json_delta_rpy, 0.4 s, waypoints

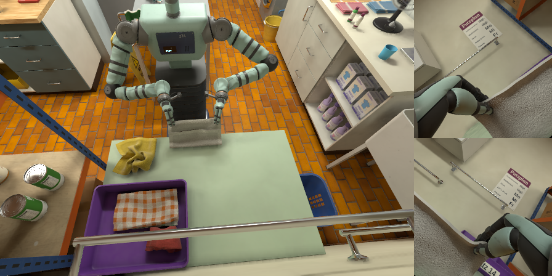R 498 -38 967, 73 21 -65, 66 0 75, 0, tips 10 33 105, 18 41 105, 3 43 106. L 499 174 966, 73 -21 -65, -67 0 -75, 0, tips 13 -35 106, 19 -44 106, 5 -44 107. Base. Camera 1023 79 1716, -50 5 -86, 8 100 1

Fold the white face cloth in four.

{"right": {"position": {"x": 5.9, "y": -0.1, "z": 55.0}, "rotation": {"roll": -0.1, "pitch": 10.6, "yaw": -0.3}, "thumb": {"thumb_x": 5.7, "thumb_y": 31.6, "thumb_z": -16.1}, "index": {"index_x": -3.4, "index_y": -20.2, "index_z": -10.5}, "middle": {"middle_x": 1.1, "middle_y": -11.5, "middle_z": -6.5}}, "left": {"position": {"x": 5.5, "y": 0.1, "z": 54.7}, "rotation": {"roll": 0.3, "pitch": 10.7, "yaw": -0.1}, "thumb": {"thumb_x": 3.5, "thumb_y": -34.1, "thumb_z": -16.8}, "index": {"index_x": -4.2, "index_y": 23.3, "index_z": -11.9}, "middle": {"middle_x": -1.0, "middle_y": 12.4, "middle_z": -7.4}}, "base": {"forward": 0.1, "left": 0.0, "turn_left": 0.0}}
